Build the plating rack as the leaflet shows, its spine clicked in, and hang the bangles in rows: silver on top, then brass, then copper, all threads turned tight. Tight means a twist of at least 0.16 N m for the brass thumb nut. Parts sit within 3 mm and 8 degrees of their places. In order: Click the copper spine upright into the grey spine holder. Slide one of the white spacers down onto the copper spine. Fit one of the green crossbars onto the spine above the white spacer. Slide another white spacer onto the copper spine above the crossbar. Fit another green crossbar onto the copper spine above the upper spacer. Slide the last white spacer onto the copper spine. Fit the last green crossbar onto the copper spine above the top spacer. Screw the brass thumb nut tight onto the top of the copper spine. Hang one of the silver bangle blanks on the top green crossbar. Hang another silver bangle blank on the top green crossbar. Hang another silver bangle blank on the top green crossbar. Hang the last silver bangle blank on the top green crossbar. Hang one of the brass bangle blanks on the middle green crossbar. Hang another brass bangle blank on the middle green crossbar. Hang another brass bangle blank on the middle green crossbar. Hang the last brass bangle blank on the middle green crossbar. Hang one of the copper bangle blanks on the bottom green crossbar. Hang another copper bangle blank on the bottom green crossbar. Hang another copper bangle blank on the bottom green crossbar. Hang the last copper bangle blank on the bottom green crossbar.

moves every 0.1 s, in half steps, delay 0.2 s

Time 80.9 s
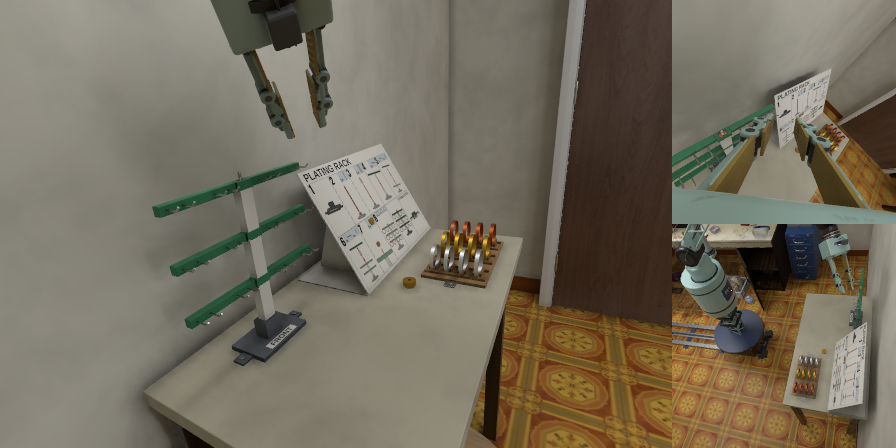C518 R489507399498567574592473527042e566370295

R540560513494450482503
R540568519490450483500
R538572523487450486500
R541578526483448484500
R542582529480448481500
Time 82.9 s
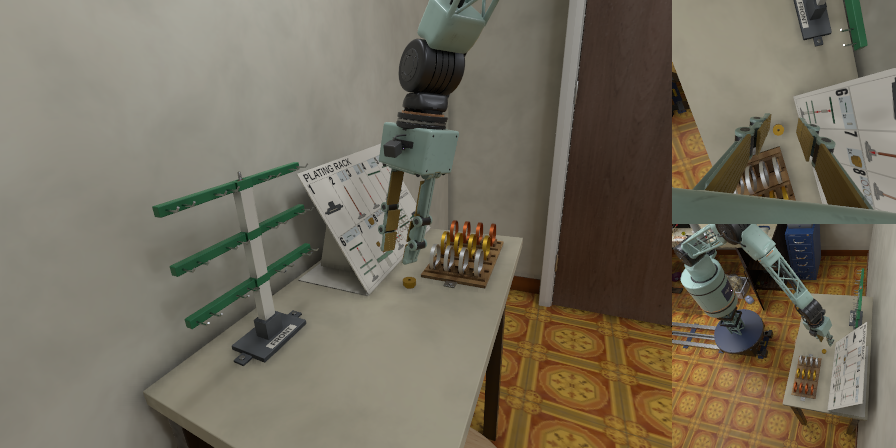C518 R528578424486599500437491577053e585408357

R511526509503482482500
R508514508505490489500
R503506503
hold
hold
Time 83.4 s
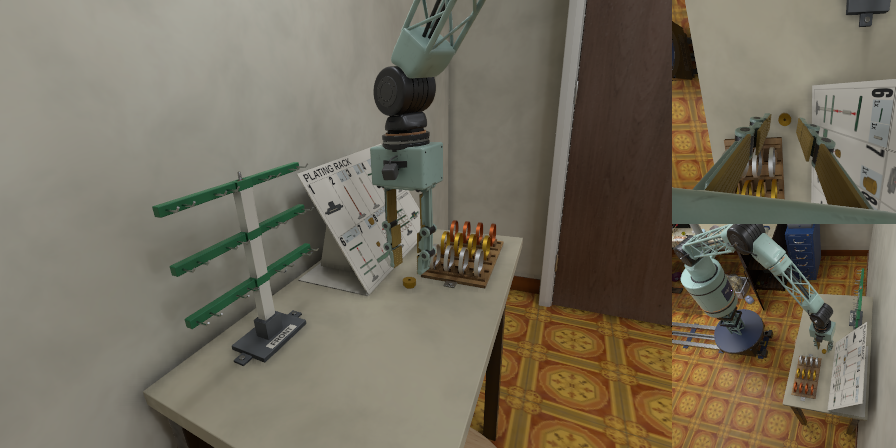C518 R531584426500600499425500567053e580416359

hold
hold
hold
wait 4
R500514500
R499528502
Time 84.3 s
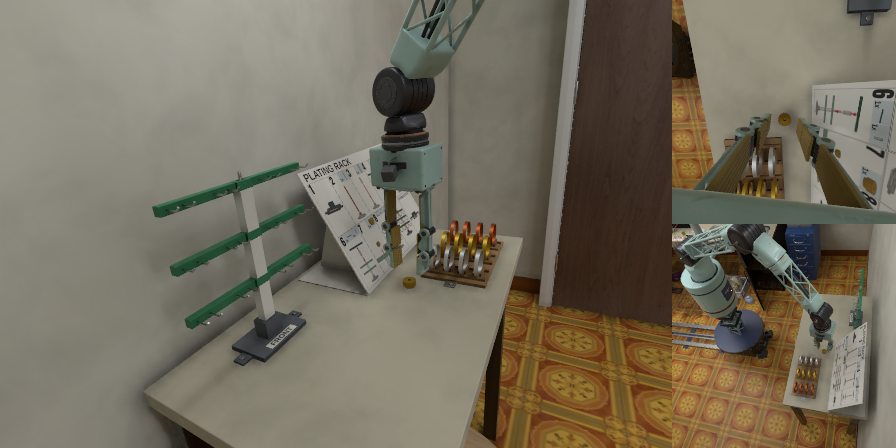C518 R531584426500600500426500567053e580416359

R498540504
R499540502
R500532500
R499520502
R499508502
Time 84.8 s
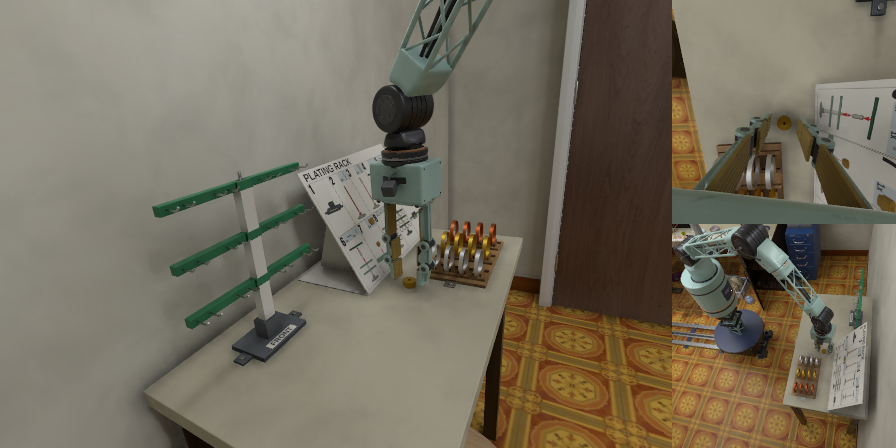C518 R531593427500600499426500567053e578423361

hold
hold
R501498498500500500460
R500500500500500500460
R500500500500500500460
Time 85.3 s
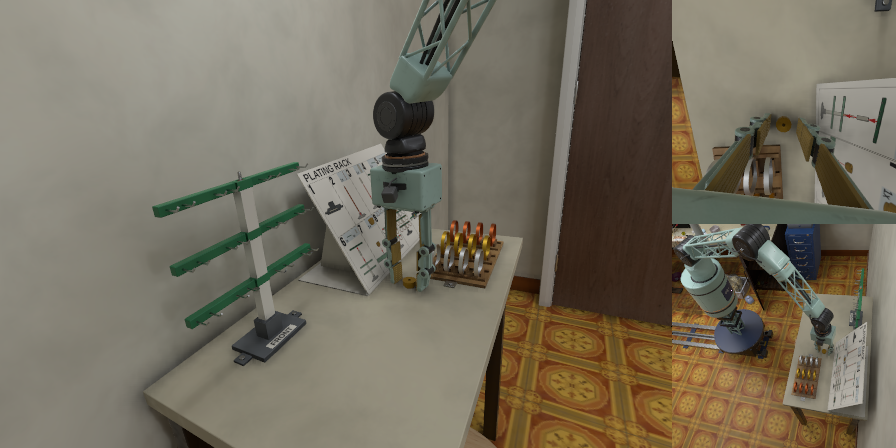C518 R531594427500600500426500567053e578423362

hold
R500500500500500500460
R500500500
hold
hold
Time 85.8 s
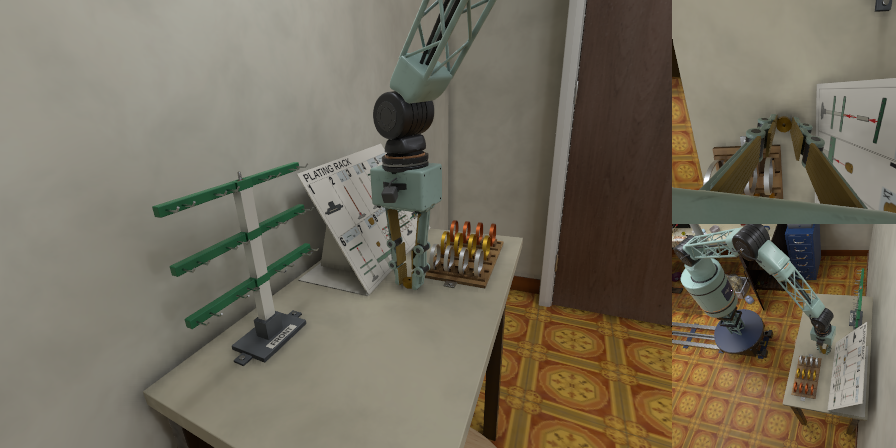C518 R531594427500600500426500567028e578423362

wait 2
R498480499500498500500
R495458496500496500500
R488430488500490500500
R476414479500484500500
R462402466499472497500
R452396455497464497500
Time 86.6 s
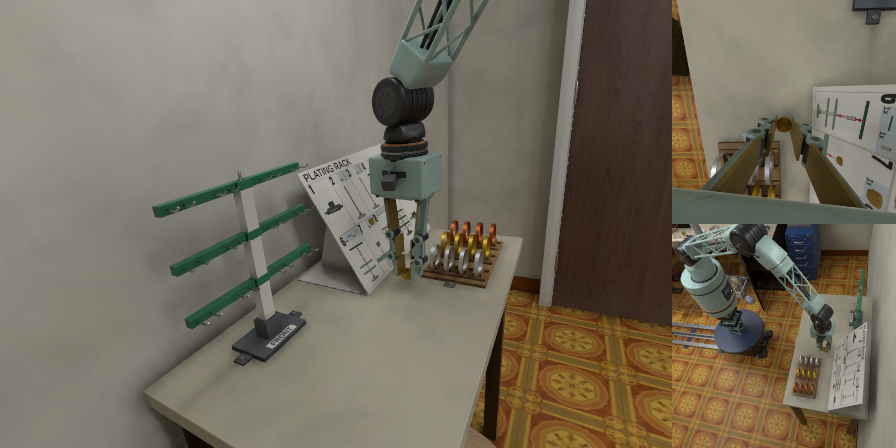C518 R529584425499600501422499563028e579413357

R443394450497458497500
R440390446498456499500
R440390446498456499500
R440392446496456498500
R439392445496456498500
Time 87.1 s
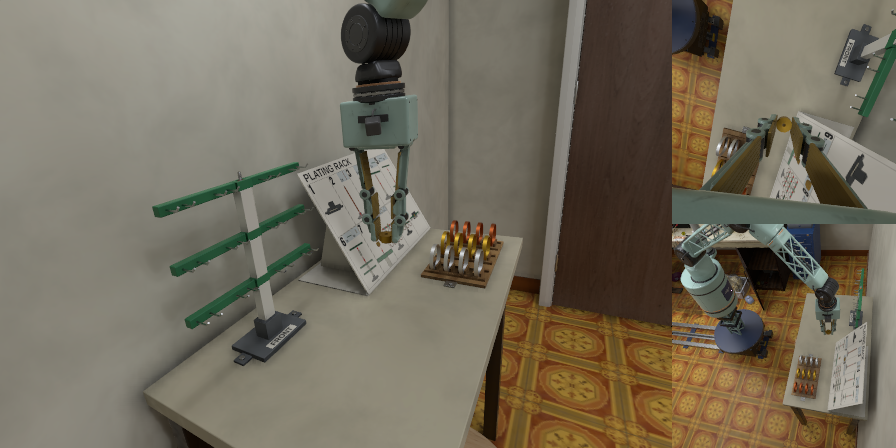C518 R514553411499600502404499528028e576395341

R438392447496456498500
R437396449498456499500
R434404452498456499500
R423418456497454501500
R413434459496454500500
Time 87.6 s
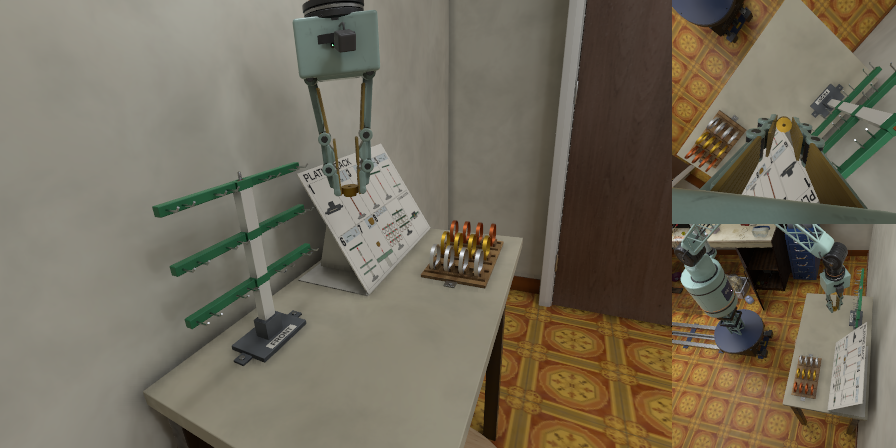C518 R499527399500600501400500491028e573383326

R402454465498456499500
R395468470498458499500
R403486478499462502500
R415498485499470502500
R439504491500480504500
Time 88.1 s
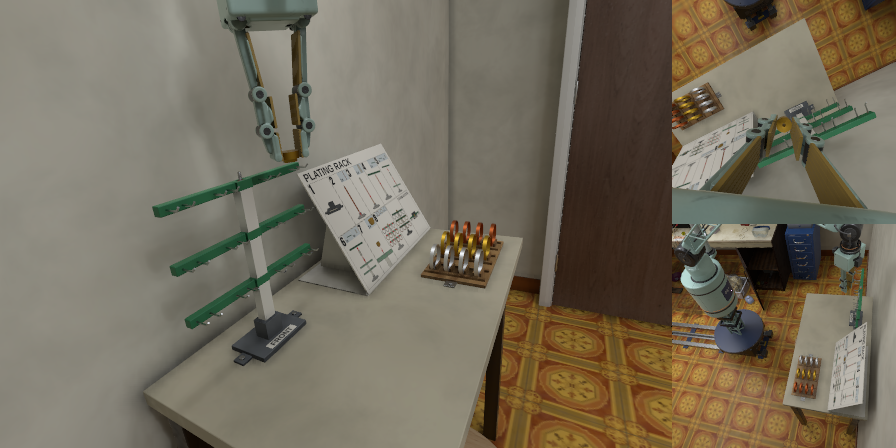C518 R475513389501600500412501452028e561391320

R460506496500488504500
R483502499500494504500
hold
hold
R500500500500500500500
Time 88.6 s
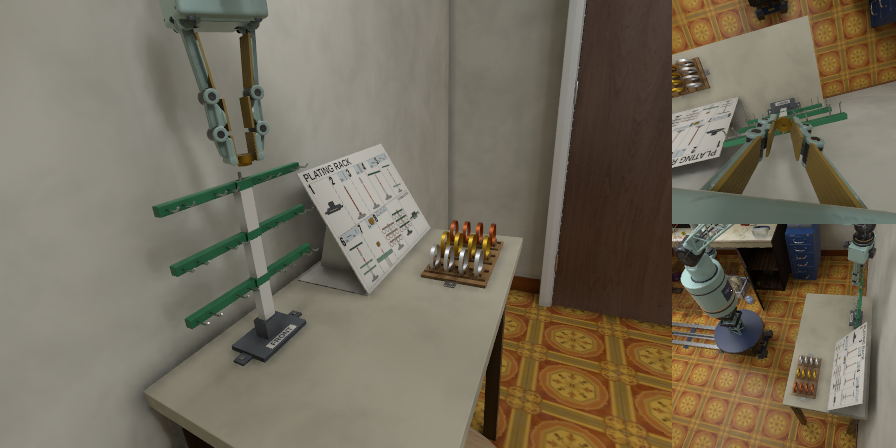C518 R463513387500600500420500441028e556397320

hold
hold
hold
hold
hold
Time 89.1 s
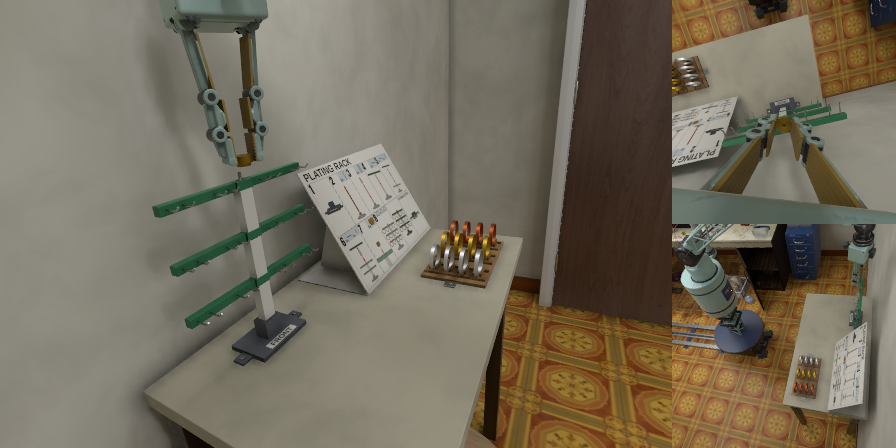C518 R463513387500600500420500441028e555397320

hold
R491502511
R482504521
R480510526
R484514522
R490516513
R496516505
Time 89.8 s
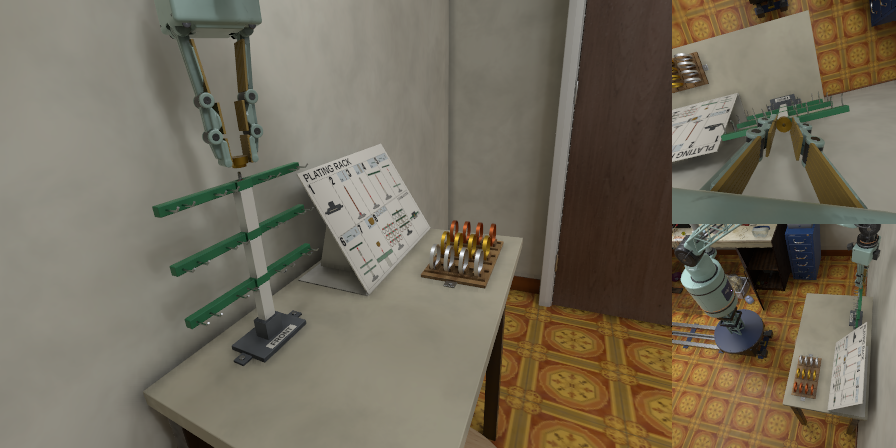C518 R460515392501600499420500441028e552405324

R500514500
R500512500
hold
R499504502
hold
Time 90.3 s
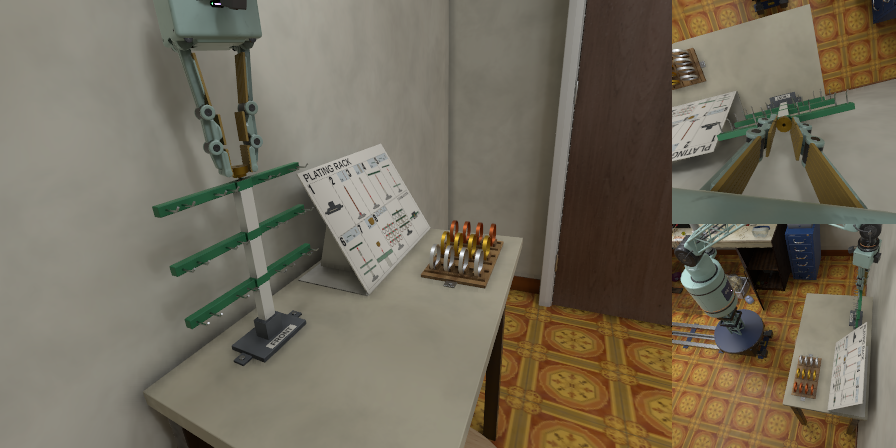C518 R459518392500600500420500440027e552406324

hold
R500504500500516500500
R500504500500534500500
R500504500500556500500
R500504500500572500500
R500504500500580500500
R500504500500580500500
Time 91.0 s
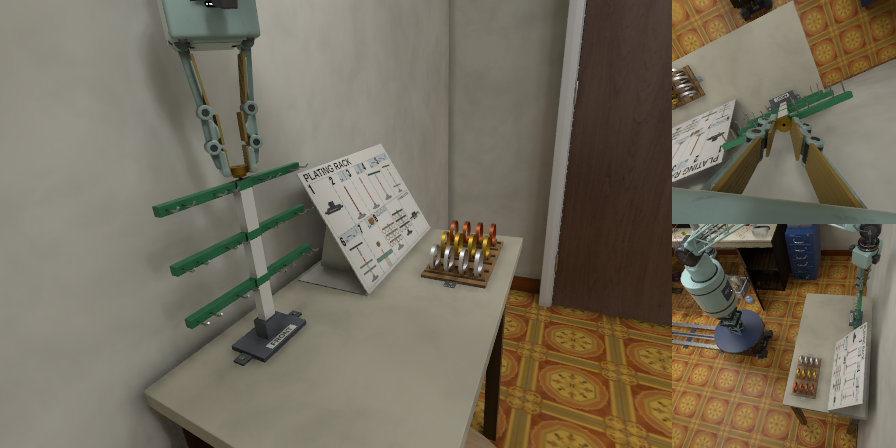C518 R459518392500600500405500468027e552406324

R500504500500582500500
R500504500500582500500
R500504500500582500500
R500504500500582500500
R498504499500582500500
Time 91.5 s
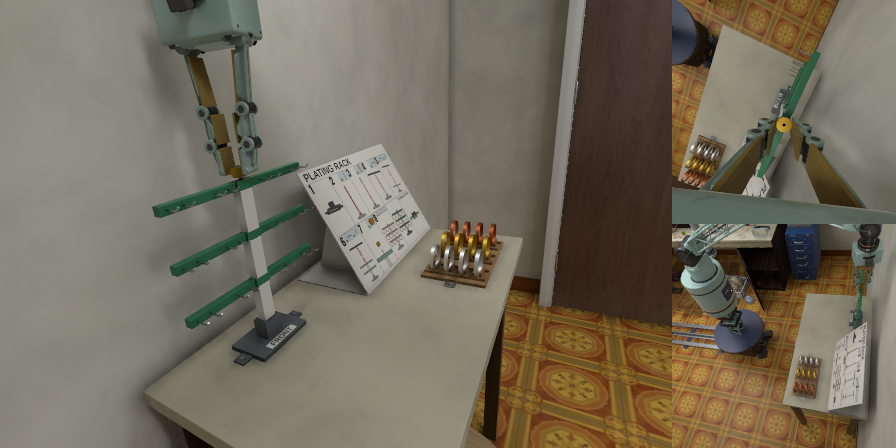C518 R459518392500600500412500548027e552406324

R497504501500582500500
R499502502500580500500
R499502502500580500500
R500502500500582500500
R500502500500582500500
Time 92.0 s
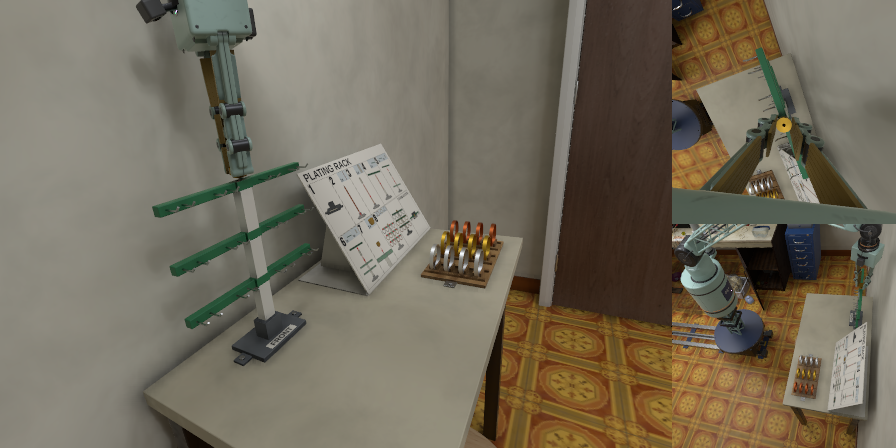C518 R459518392500600500462500592027e552407324

R500502500502582501500
R499502502500580500500
R499502502500580500500
R499502502500580500500
R500502500502580501500
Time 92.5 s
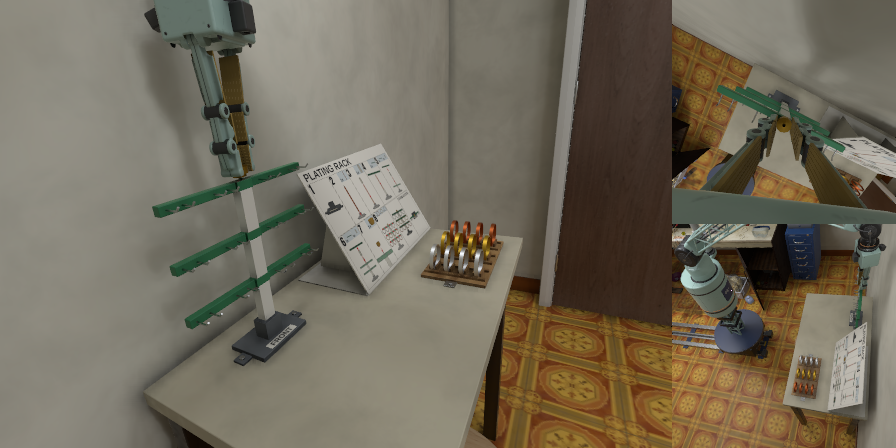C518 R459518392500600500536500593027e552407324

R499502502502582501500
R499502502500582500500
R499502502500580500500
R499502502500580500500
R500502500500580500500
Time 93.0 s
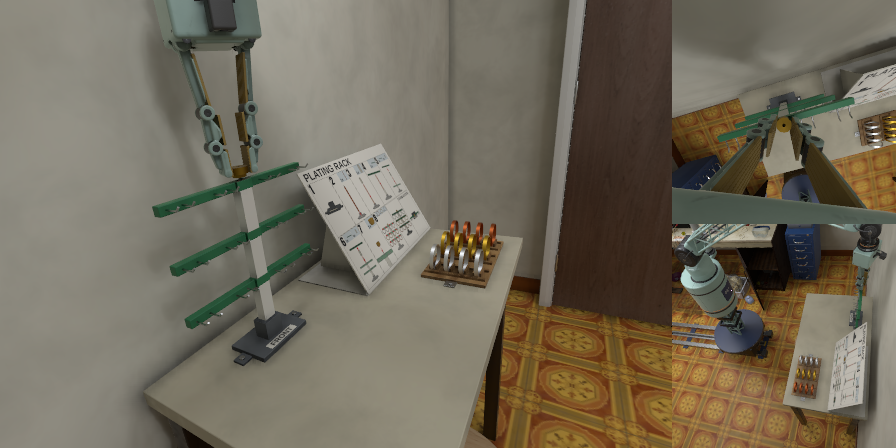C518 R459518392500600500591500542027e552406324

R499502502500580500500
R499502502502580501500
R499502502500580500500
R500502500500580500500
R499502502500580500500
